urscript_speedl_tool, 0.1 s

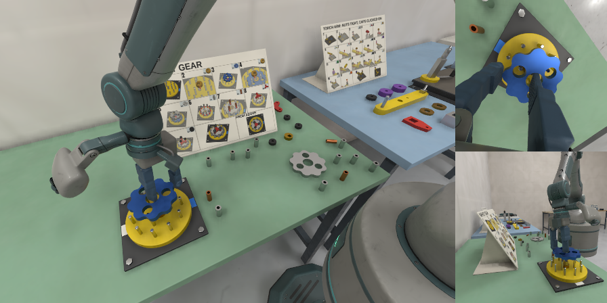R -189 400 281, -12 98 -12, -69 -17 -70, 50. Camera 499, -2 69 72, 100 4 0

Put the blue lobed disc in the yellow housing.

speedl(in_tool([-0.002, -0.011, 0.042, 0.00, 0.00, 0.00]), a=5)
rq_move(124)
